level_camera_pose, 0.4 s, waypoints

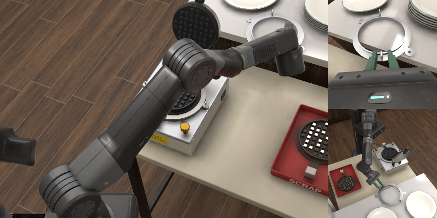R 270 1165 1151, 3 57 82, 100 0 -3, 26. Base. Camera 2047, -7 78 62, 100 9 0
R568791538503557582600500497026 B500500500

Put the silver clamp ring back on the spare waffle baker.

R567791538503558582600500496000 B500501500
